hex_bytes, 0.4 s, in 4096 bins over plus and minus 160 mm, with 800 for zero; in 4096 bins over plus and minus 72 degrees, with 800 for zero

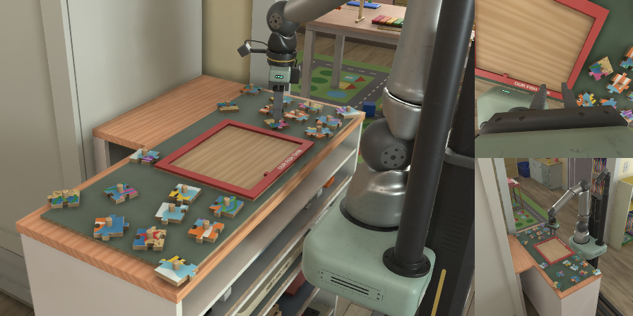R 111 533 1263, 0 100 0, 12 0 99, 30. Base. Camera 643, 1 46 89, 100 -3 0

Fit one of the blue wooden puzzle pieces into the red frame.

4C3C258A6803801711BA1800800800
